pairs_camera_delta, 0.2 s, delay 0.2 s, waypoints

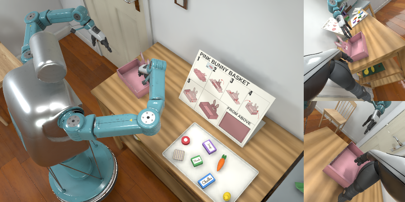R -28 -109 1488, 9 56 83, -58 -64 50, 96, tips 15 -12 123, 21 105 125, 4 104 125. L -287 -309 1614, 8 56 83, -87 -37 33, 72, tips 15 12 123, 16 -106 123, 7 -44 75. Base. Camera 1268, -8 -56 -83

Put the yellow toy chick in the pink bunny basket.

R: position x=+10 y=+16 z=-12 rotation rx=+0.7 ry=+2.2 rz=+4.5 grip=-3 thumb thumb_x=+0 thumb_y=+9 thumb_z=+1 index index_x=+0 index_y=-4 index_z=+1 middle middle_x=+0 middle_y=-4 middle_z=+0 | L: position x=+1 y=+1 z=+0 rotation rx=+0.1 ry=+0.3 rz=+0.2 grip=-1 thumb thumb_x=+0 thumb_y=+0 thumb_z=+0 index index_x=+0 index_y=+1 index_z=+1 middle middle_x=+0 middle_y=+0 middle_z=+1 | base forward=+0 left=+0 turn_left=+0.0
